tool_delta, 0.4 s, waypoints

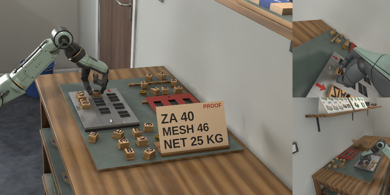R -157 764 1748, 3 100 1, 96 -3 29, 12, tips 20 34 148, 21 78 150, 8 54 76, -14 52 68. Base. Camera 819, 2 41 91, 100 -5 0

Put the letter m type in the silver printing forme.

R500500500500500500499t500499500i500500500m500500501r500499500 B501500500
